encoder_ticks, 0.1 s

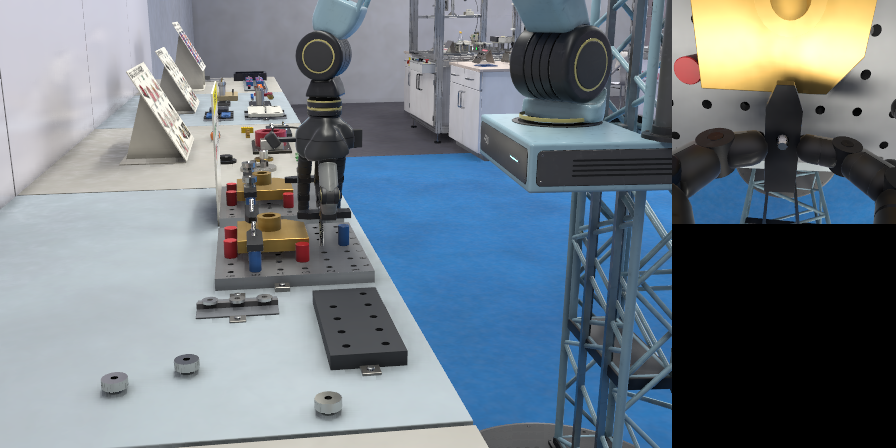R joints -33 25 -25 137 28 22 70, 491 86 76, 1 0 -100, 9 -100 0, 21, tips 0 -25 157, 30 95 176, 0 19 160, -30 100 175. Torso joints 537. Base. Camera 522 1415 427, -4 -96 -27, -100 4 -1
1668,2334,1766,3601,2363,2301,2844,21,0,-25,157,30,95,176,0,19,160,-30,100,175,537,0,0,2048

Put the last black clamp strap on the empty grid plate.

1690,2351,1791,3603,2384,2279,2824,6,0,-18,155,30,96,176,0,8,154,-30,99,175,538,0,0,2048
